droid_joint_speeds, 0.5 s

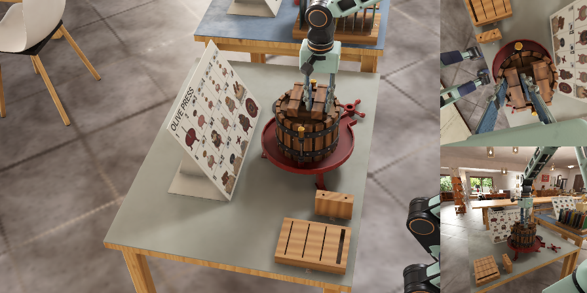R joints -10 19 -14 105 6 57 -97, 490 -11 257, 0 1 -100, 100 0 0, 37. Torso joints 317. Base. Camera 333 1192 1274, 25 -68 -69, -96 -27 -9

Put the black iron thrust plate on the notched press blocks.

[0.06, -0.05, 0.00, -0.35, -0.03, 0.40, -0.06, 0.73, 0.000, 0.000, 0.000, 0.000]
